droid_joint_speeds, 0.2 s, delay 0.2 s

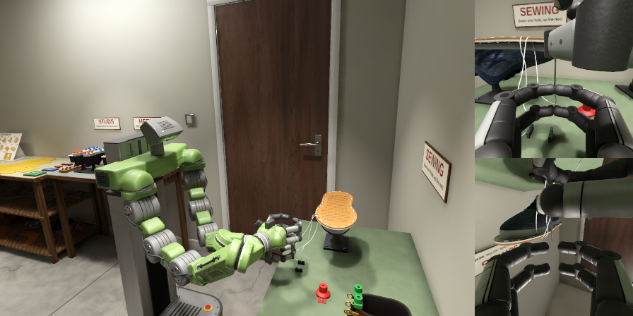R joints 21 43 29 56 124 -109 -108, 688 -163 992, 37 93 0, -93 37 0, 12, tips 18 -14 130, 18 14 131, -18 14 131, -18 -14 131. L joints -47 36 22 61 -53 -73 167, 699 -155 902, 98 19 1, 19 -98 -1, 0, tips 18 7 129, 18 -6 130, -18 -6 131, -18 6 130. Torso joints 394. Base. Camera 890 -1037 1444, -40 89 -24, 92 40 -5

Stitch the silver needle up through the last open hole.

[-0.24, 0.55, -0.33, -0.47, -0.25, 0.28, -0.37, 0.91, 0.000, 0.000, 0.000, 0.000, 0.000, 0.000, 0.000, 0.000, 0.000, 0.000, 0.000, 0.000, 0.24, 0.15, -0.08, -0.16, 0.00, 0.29, -0.08, 1.00, 0.000, 0.000, 0.000, 0.000, 0.000, 0.000, 0.000, 0.000, 0.000, 0.000, 0.000, 0.000, -0.001, 0.000, 0.000, 0.00]
